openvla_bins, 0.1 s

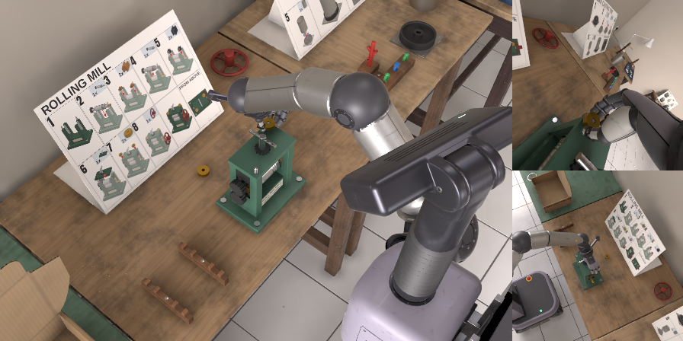R 26 -108 1379, 0 59 81, 59 -65 48, 23, tips 12 21 105, 18 56 105, 4 57 105, -10 51 102. Base. Camera 1241, 0 -59 -81

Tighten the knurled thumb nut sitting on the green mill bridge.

128 128 128 128 152 162 26 128 127 129 128 128 128 128 128 128 128 128 128 128 128 128
